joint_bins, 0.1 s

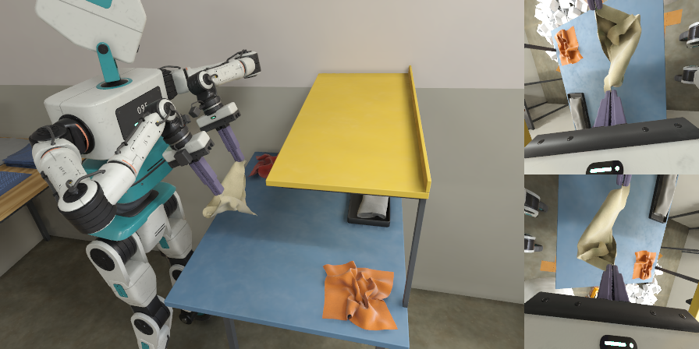R joints 85 35 -72 131 73 -98 -6, 405 -77 276, 39 14 -91, 91 10 41, 2. L joints 95 40 -82 137 77 -95 11, 382 111 272, 41 -5 -91, -91 -10 -40, 2. Torso joints 409. Base. Camera 887 -815 841, -36 77 -52, 92 37 -9

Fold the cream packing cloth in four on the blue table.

128 128 128 128 128 128 128 0 128 128 128 128 128 128 128 9 128 128 128 128
